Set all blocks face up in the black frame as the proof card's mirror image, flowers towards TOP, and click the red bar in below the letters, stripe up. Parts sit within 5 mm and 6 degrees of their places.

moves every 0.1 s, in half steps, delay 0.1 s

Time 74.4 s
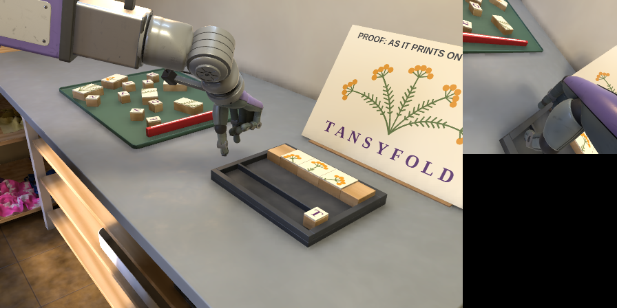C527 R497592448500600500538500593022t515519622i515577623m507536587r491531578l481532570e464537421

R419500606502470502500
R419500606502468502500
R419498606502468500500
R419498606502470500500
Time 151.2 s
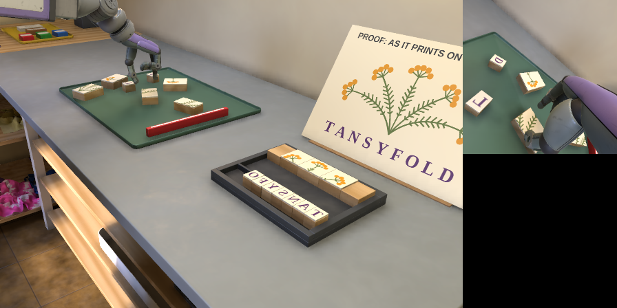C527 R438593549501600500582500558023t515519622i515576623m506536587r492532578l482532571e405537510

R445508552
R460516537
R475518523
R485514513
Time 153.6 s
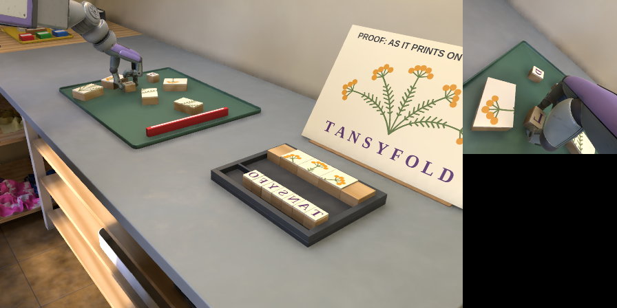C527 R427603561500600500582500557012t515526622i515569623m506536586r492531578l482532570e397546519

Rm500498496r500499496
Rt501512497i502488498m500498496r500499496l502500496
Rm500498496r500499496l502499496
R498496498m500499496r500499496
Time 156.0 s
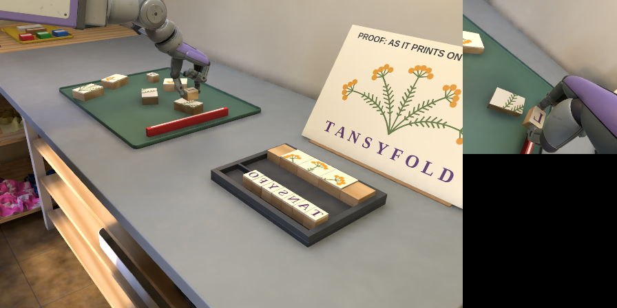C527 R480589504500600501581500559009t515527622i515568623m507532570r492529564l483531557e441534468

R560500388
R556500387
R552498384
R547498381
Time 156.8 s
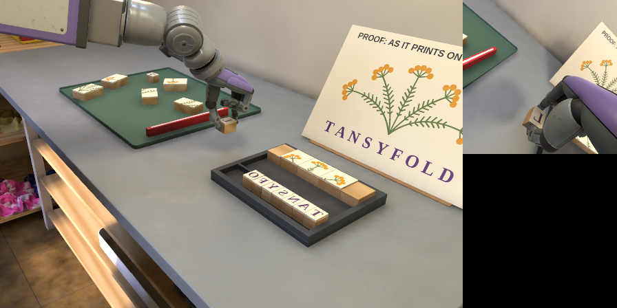C527 R501589455500600501579500561009t515527622i515568623m507532570r492529564l483531557e458534428

R527500399
R518508422
R512516441498500500500
R508518463
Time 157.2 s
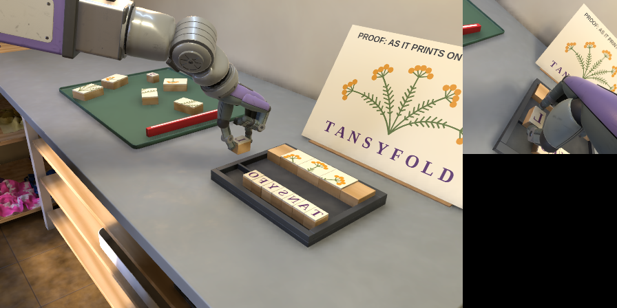C527 R506590436500600501579500561009t515527622i515568623m507532570r492529564l483531557e462536414

R504514478
R502508490
hold
R498498500
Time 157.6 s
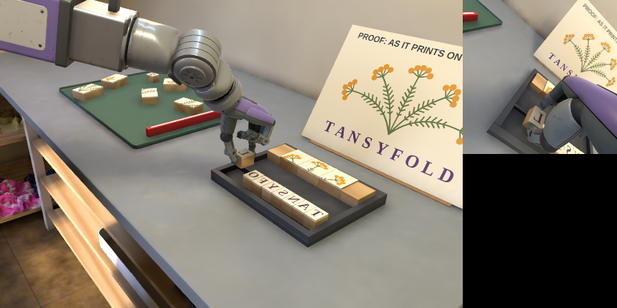C527 R507593431500600500579500561009t515527622i515568623m507532570r492529564l483531557e463537412

hold
hold
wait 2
R498500502
hold
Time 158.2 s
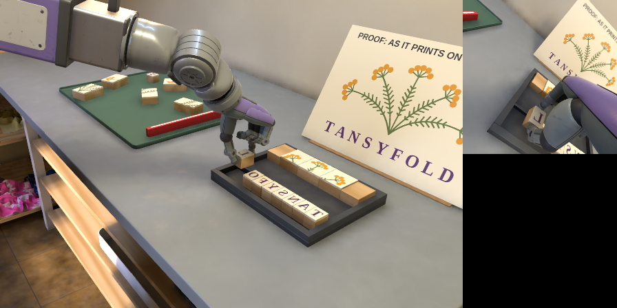C527 R507593431500600500579500561009t515527622i515568623m507532570r492529564l483531557e463537412

hold
hold
R500508498502498498500
R499518496505498497500
R499524496
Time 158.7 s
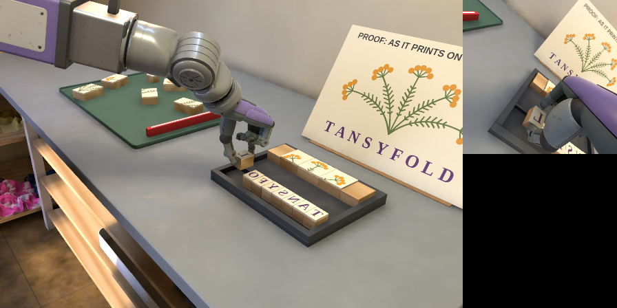C527 R507595431501600502579498562009t515527622i515568623m507532570r492529564l483531557e463539411

R498526498502500500500
R500524500
R502516498
R504508499
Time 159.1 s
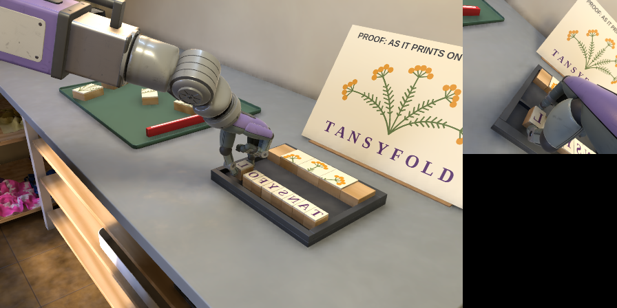C527 R507600431501600503579498562009t515527622i515568623m507532570r492529564l483531557e463543411

R506504499t501509498i501491499r500500499
R506502501t500503500i500497500
R504500501t500499500i500501500r499500500
R502498502r499500500
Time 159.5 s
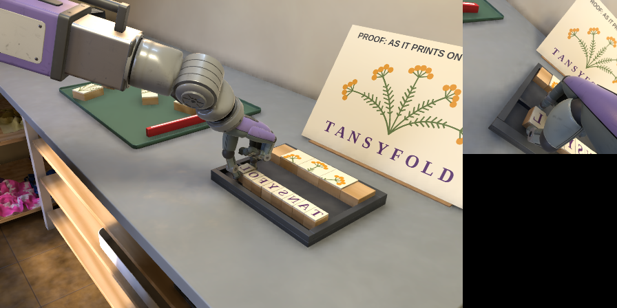C527 R508601431501600503579498562010t515525622i515568623m507532570r492529564l483531557e464544411

Rt500500499i500502500r499500500
R500498500r500500499
Rt500498500i500504500
Rt500494500i500507500m500500504r500500503l500500504
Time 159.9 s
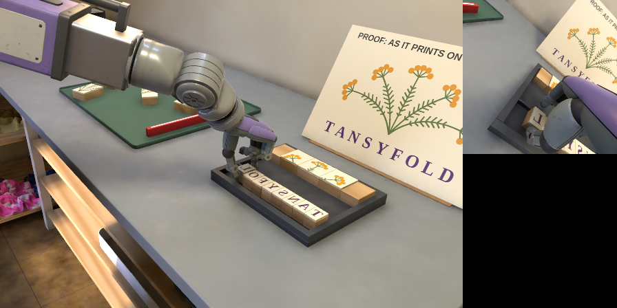C527 R509601431501600502579498562013t515524622i515570623m507532570r492529565l483531557e464544411

Rm500501506r500501507l500500505
Rt500496500m500502512r500501506l500501510
Rt500499500m500502510l500501505
Rm500501505r500501503
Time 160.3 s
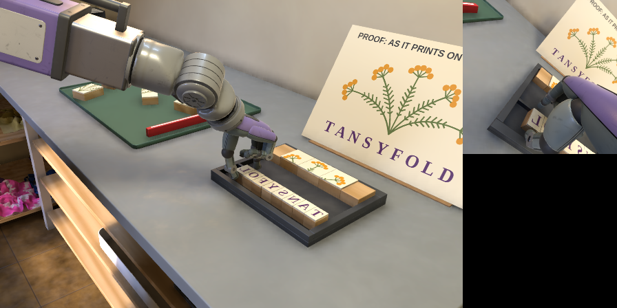C527 R509601431501600503579498562021t515519622i515577623m507534580r492530572l482531564e465544411

Rm500501503r500501503l500501502
Rm500501503l500501503
Rr499501503
Rm499501503r499501503l500500505
Rm499501503
Rm500501502r500500502
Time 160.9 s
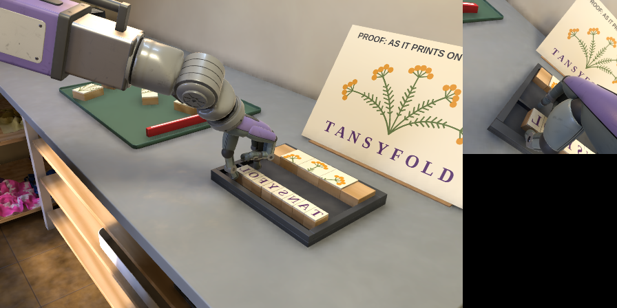C527 R509601431501600502579498562022t515519622i515577623m506535586r491532578l482532570e464544411

hold
Rt501499500
hold
hold
hold
Rt500498501
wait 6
Rt499498500
hold
hold
hold
Rt499498500
hold
R500492500
R498482502
R494472507500496500500t500499500
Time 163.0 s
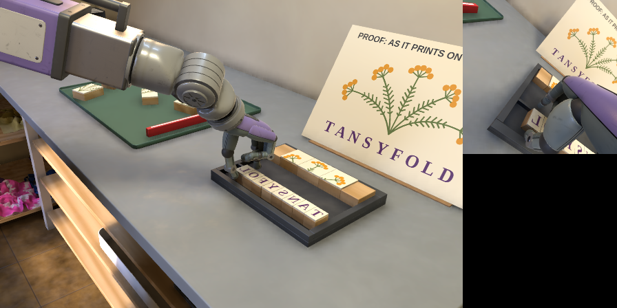C527 R509600431501600502579498562023t515518622i515577623m507536586r491531579l482532570e464543411

R490468518500492500500t500501500
R481468543500486500500
R470474565500478500500
R462486588500472500500
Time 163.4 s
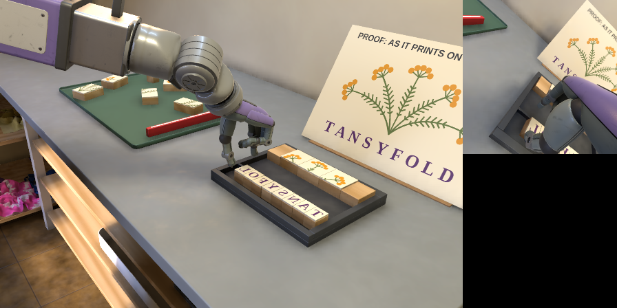C527 R506594438501600502574498567023t515518622i515577623m507536586r491531579l482532570e463537416

R454494605500466500500
R448498616500462500500
R445500621502458500500
R444500623502458500500
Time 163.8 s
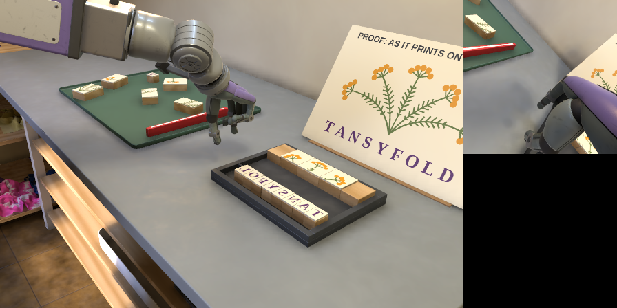C527 R496592460500600501555499584023t515519622i515577623m507536586r491531579l482532570e459537432

R445498621502460500500
R445498621500460500500
R445500621502458502500
R446500624502458502500
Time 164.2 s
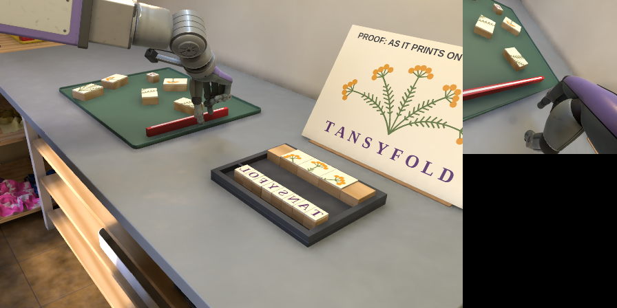C527 R484592485500600500528499596023t515519622i515577623m507536587r491531579l482532570e457537451

R446498624502458500500
R445498621502460500500
R445500621502460500500
R444500623502458500500
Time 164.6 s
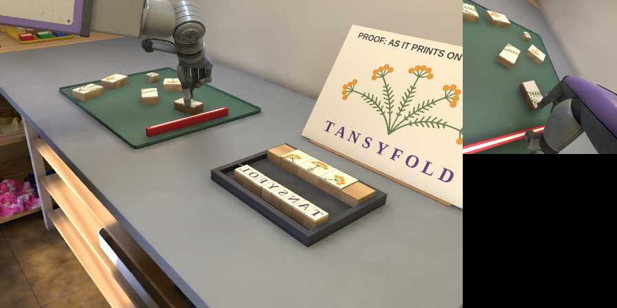C527 R473592511500600500499500600023t515519622i515577623m507536587r491531579l482532570e456537473

R446498624502458500500
R444498623502458502500
R445498621502460502500
R447498622502460500500
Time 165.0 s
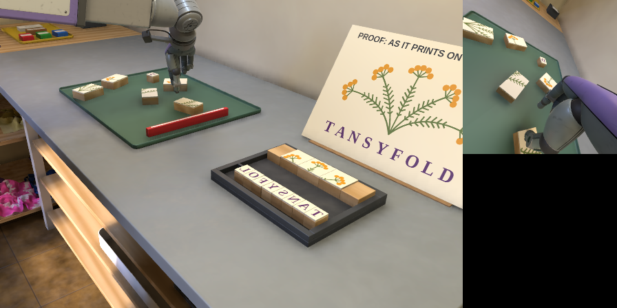C527 R462593536499600500469500595023t515519622i515577623m507536587r491531579l482532570e455537498

R446498624502460500500
R445500621502460500500
R447500618502460500500
R451498608502462500500
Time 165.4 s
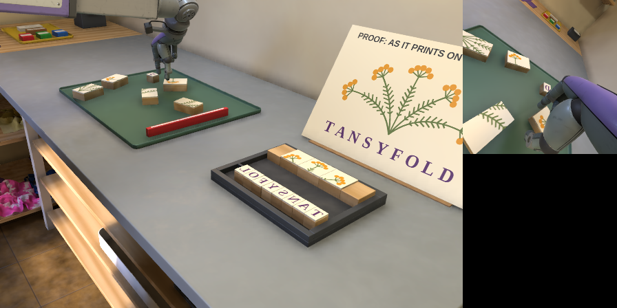C527 R450593562500600499443500582023t515519622i515577623m507536587r491531579l482532570e452538526

R459500592502468500500
R469508571502476500500
R477516551502484500500
R485518532502490500500
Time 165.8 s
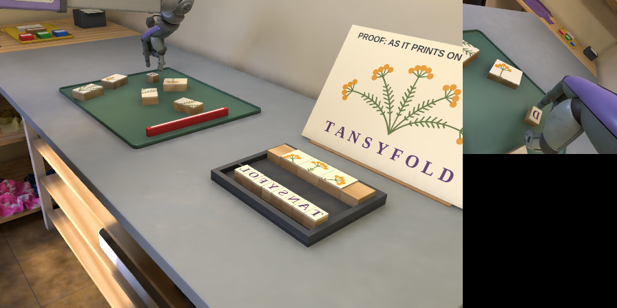C527 R442594580500600500427500568023t515519622i515577623m507536587r491531579l482532570e450540545

R491512514500494500500
R495506505
hold
R500498498
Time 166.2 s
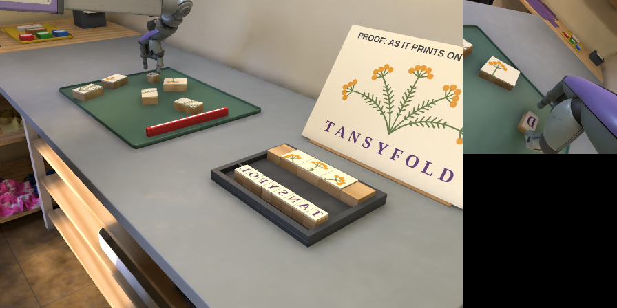C527 R441597583500600499424501566023t515519622i515577623m507536587r491531579l482532570e450542548

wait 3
R501496496
hold
R501496496
hold
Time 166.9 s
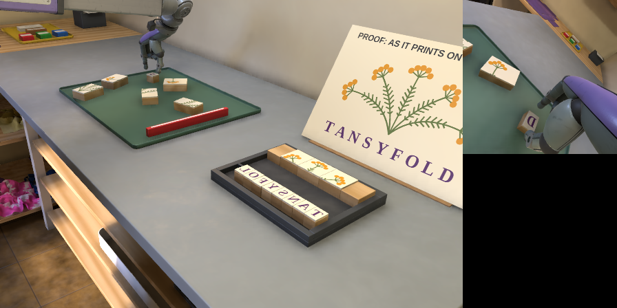C527 R441597583500600500425500566023t515519622i515577623m507536587r491531579l482532570e450542547

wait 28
R500506498
R500514500502500500500
R500522500
R500522498t500502500i499490500
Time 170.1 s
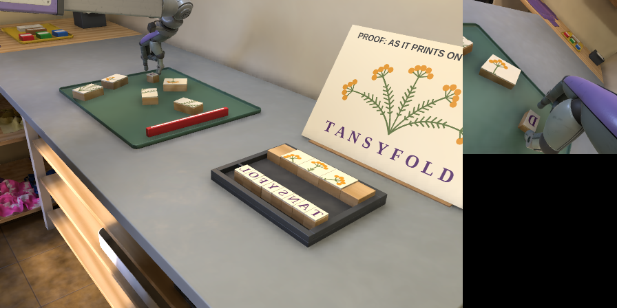C527 R441599584500600500425500566023t515519622i515577623m507536587r491531579l482532570e450544547

R500518498t500505500i500488499
R498510498t500509500
R498504498i500497500
Rt501503499i501496500m500500499r500500498l501501500
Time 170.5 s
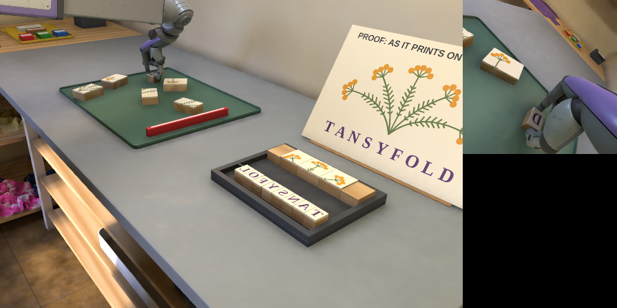C527 R441603584500600500425500566013t514523622i515566623m507536587r491531579l482532570e450547548

Rt501506497i501490498m500499496r500499496l501500497
Rt501508497i502485497m500498496l502499496
Rt501509497i502488497m500498496r500499496l502499496
Rt501513497i501489498m500498496r500499496l502500496
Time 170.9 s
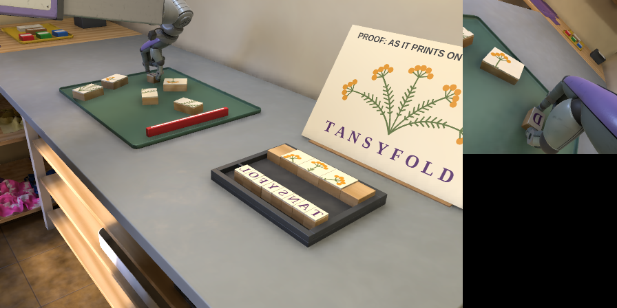C527 R441603584500600500425500566012t515522622i515564622m507535583r491531576l482531567e450547548

Rm500498496r500499496l501500496
R500494498m500499496r500499496l501499496
R500490498t501512497m500499496r500499496l501499496
R498480498m500499496r500499496l501500496
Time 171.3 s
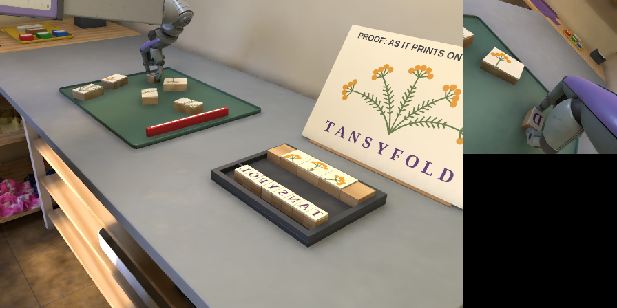C527 R441603584500600500425500566011t515523622i515564622m507533579r491530572l483531562e450547548

R499470496m500499496r500499496
R502462490500502500500m500499496r500499496l500500498
R508460483500506500500m500500496r500500496l500500498
R513464466500512500500
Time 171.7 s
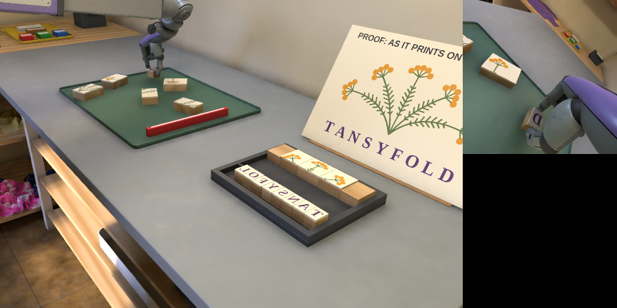C527 R441597583500600500425500566010t515523622i515564622m507532574r492528568l484530558e450541546

R521468445500518500500m500500497r500500496
R533472419500526500500
R541474398500534500500
R547484387500538500500
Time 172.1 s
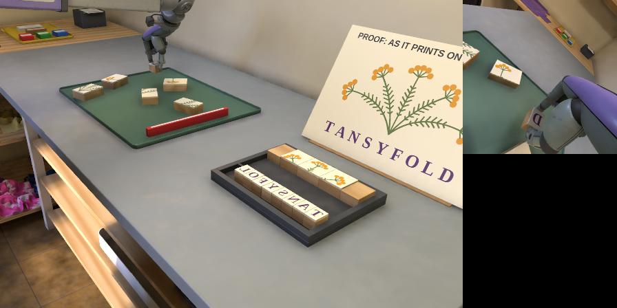C527 R447591570500600500436500577010t515523622i515564622m507532571r492528565l483531556e452536528

R549492379500540500500
R549498379500540500500
R551500378500542500500
R551500380498540500500
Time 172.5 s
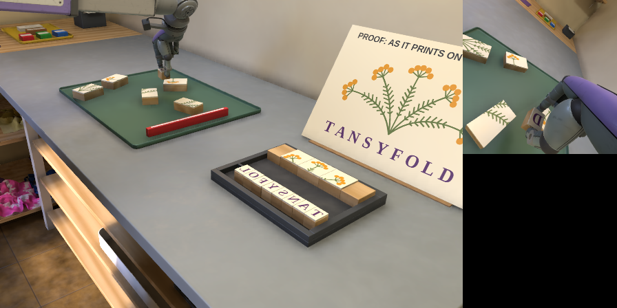C527 R457589545500600501461499592010t515523622i515564622m507532571r492528565l483531556e453535500

R551498380498540500500
R549498379498542500500
R549500379498542500500
R549500379498540498500
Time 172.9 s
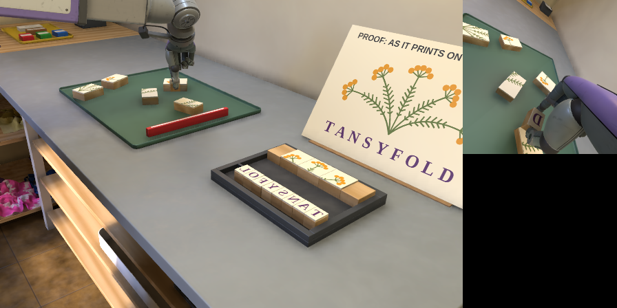C527 R467589521499600501491499600010t515523622i515564622m507532571r492528565l483531556e454535476

R551500378498540498500
R551500378498540500500
R551500380498542500500
R551498380498542500500
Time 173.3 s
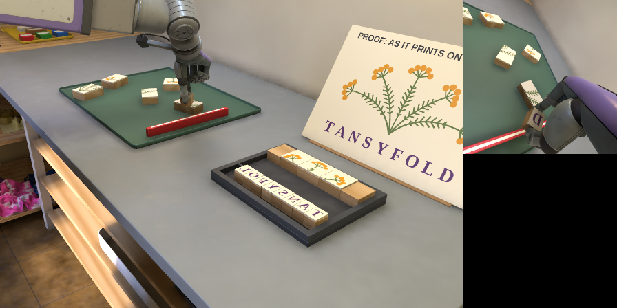C527 R478590496499600501520499598010t515523622i515564622m507532571r492528565l483531556e454534454

R551498380498542500500
R551500380498540500500
R551500382498540500500
R551500382496542499500
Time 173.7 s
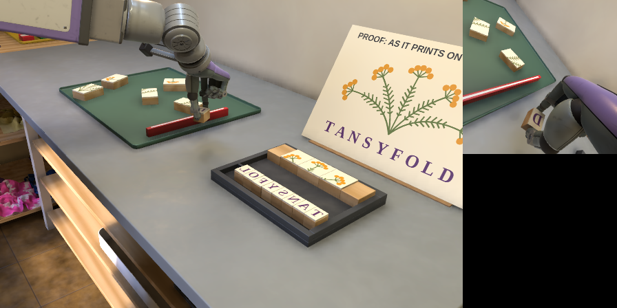C527 R488589470500600501548499588010t515523622i515564622m507532571r492528565l483531556e455534436

R551500382496540499500
R546502393498536498500
R542504406498532500500
R531512427498526500500
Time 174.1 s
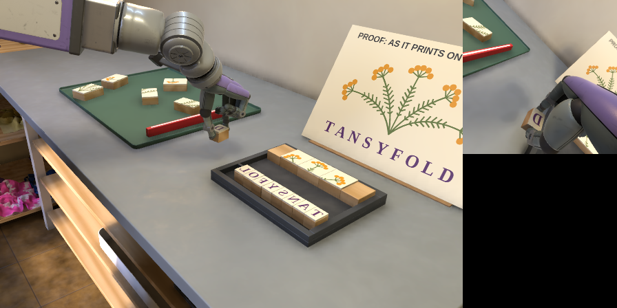C527 R498590447500600502570499571010t515523622i515564622m507532571r492528565l483531556e457534421

R523518446498518500500
R515520466498512500500
R510514482498508500500
R504508493
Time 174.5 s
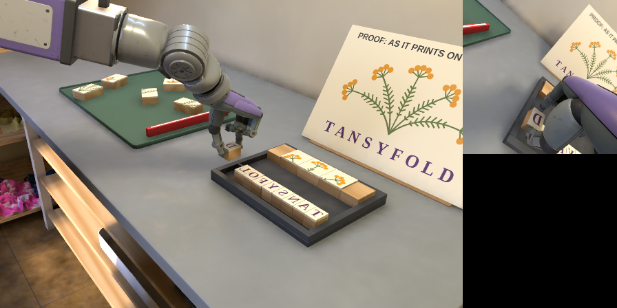C527 R503593437500600501579500562010t515523622i515564622m507532571r492528565l483531556e459537416

R501502496
hold
R500498500498500500500
hold
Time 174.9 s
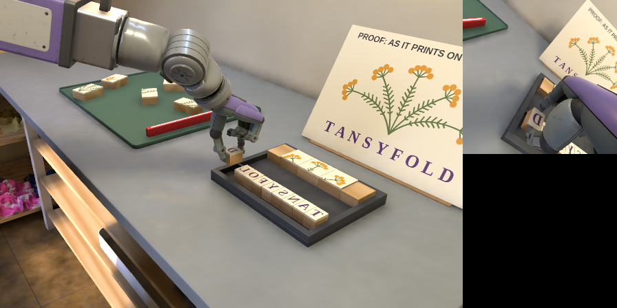C527 R503594436500600500579500561010t515523622i515564622m507532571r492528565l483531556e459538416

hold
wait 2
R498500502
hold
hold
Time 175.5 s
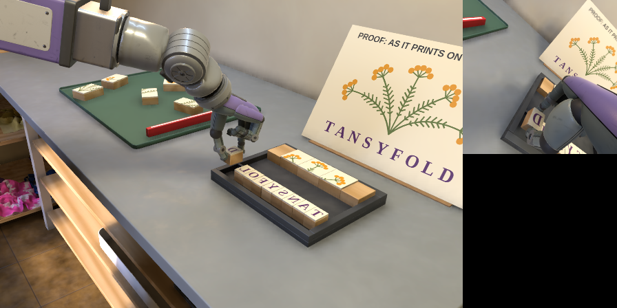C527 R503594437500600500579500561010t515523622i515564622m507532571r492528565l483531556e459538416

hold
R500502500502500500500
R504506501504500499500
R506508499506500499500t502512498m500501499
R506508499
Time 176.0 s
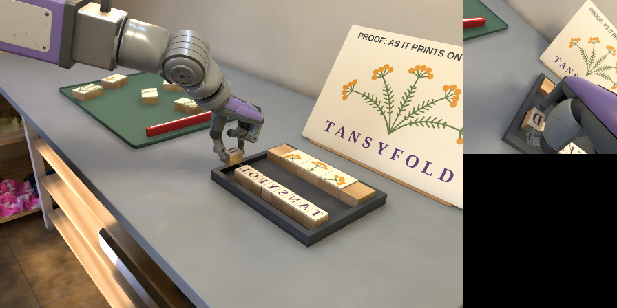C527 R503595437500600502579499561010t515523622i515564622m507532571r492528565l483531556e459539416

R504508499
R500510500
R500510498
R503506496
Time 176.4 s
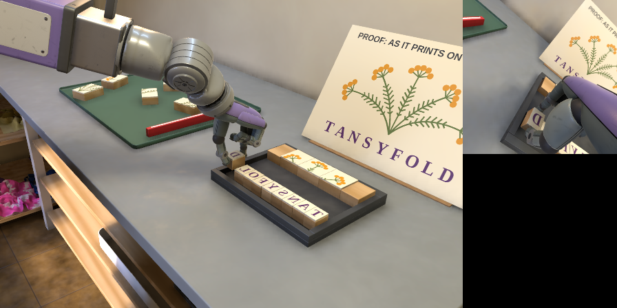C527 R504597437500600503579498561011t516522622i515564622m507533570r492528565l483531556e460541415

R503504495
R501506496
R500510498
R500512500
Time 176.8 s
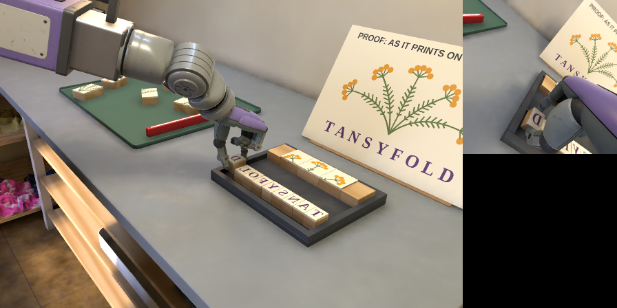C527 R505599436500600503579498561011t516522622i515564622m507533570r492528565l483531556e461542415

R500510500
R502506502
R504502503t501509498i501492499
R504500503t500503500i500498500r500500499
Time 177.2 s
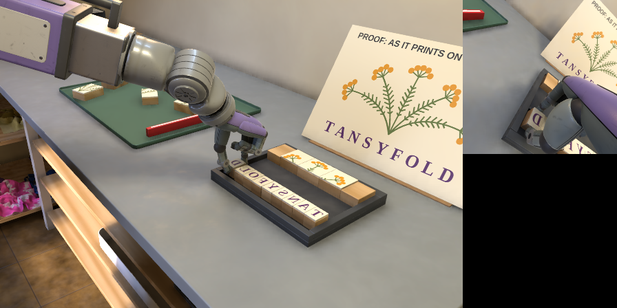C527 R505601437500600503579498561011t516522622i515564622m507533570r492528565l483531556e461544415

R504500503t500499500i500501500r500500501l500500501
Rr499500500l500500499
Ri500502500r500500499l501500500
R500498500t500500499r500500499l501500500
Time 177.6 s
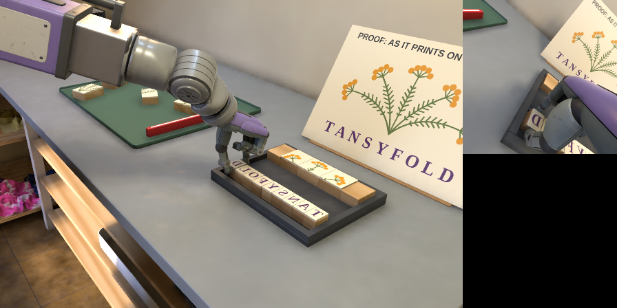C527 R506601437500600503579498561014t515519623i515565623m507533570r492528566l483531556e462544415

Rt500498499i499504500l500500501
Rt500495499i499509500m500500503r500500503l500500502
Rt500494500i500510500m500501510r500500505l499500508
Rt500497500i500508500m500501507r500502509l500500507
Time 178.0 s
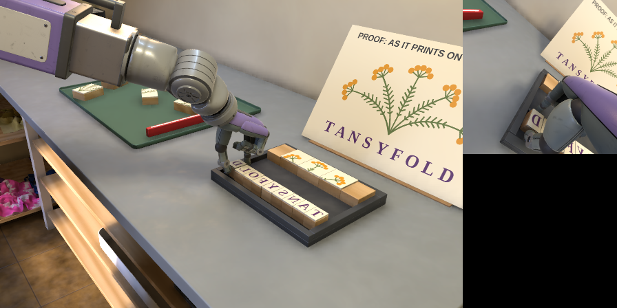C527 R506601437500600503579498561020t515517622i515570623m507533571r492528567l483530557e462544415

R498498500t500500501m499502510l499501510
R498490500m499502506r500501504
R498482502502498500500t500501500m500503505r499502504l500502507
R494474507502496500500t500502500m500501503r499501503l500501502
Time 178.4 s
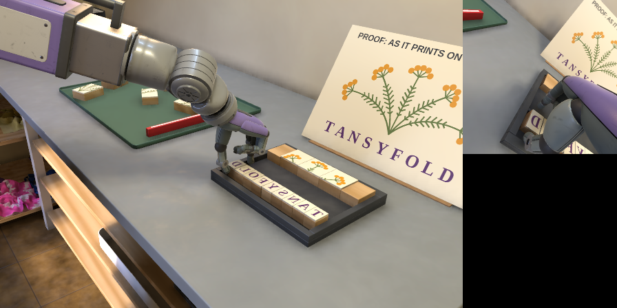C527 R506600437500600503579498561025t515515622i515576623m506535582r492530575l482531567e462543415

R489470516500492500500t500498500i500503500m500501503l500501502
R474468538500484500500t500494500i500507500m500500503l500501502
R459474559500476500500i500507500
R445484581500466500500i500505500
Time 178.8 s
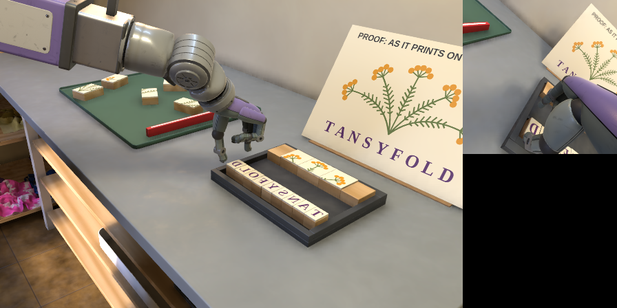C527 R502594443500600503574498568031t515513622i515581623m506536586r491531578l482532570e459538420

R436494593500460500500t500499500
R430498602500456500500
R427500606500454500500
R425500609500452500500
